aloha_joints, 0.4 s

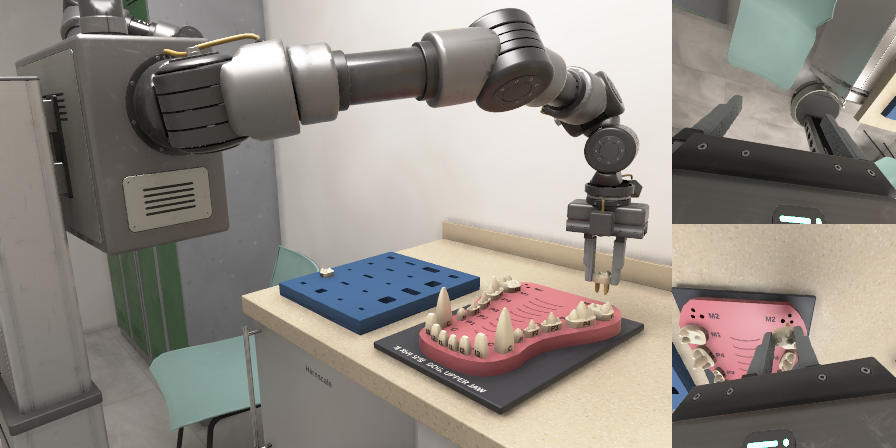R joints 99 34 -131 48 -67 30 -85, 630 -497 95, 0 0 -100, 21 -98 0, 28. L joints -23 130 19 118 -63 27 140, 414 457 268, 0 0 -100, 0 -100 0, 110. Torso joints 811. Base. Camera -233 -853 400, 62 75 -23, 76 -65 -5
[-0.395, 2.273, 0.331, 2.063, -1.102, 0.479, 2.437, 1.00, 1.734, 0.599, -2.293, 0.835, -1.169, 0.518, -1.488, 0.25, 0.811, 0.000, 0.000, 0.000]

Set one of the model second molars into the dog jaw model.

[-0.400, 2.271, 0.331, 2.063, -1.100, 0.474, 2.437, 1.00, 1.664, 0.582, -2.241, 0.745, -1.181, 0.496, -1.600, 0.00, 0.813, 0.000, 0.000, 0.000]
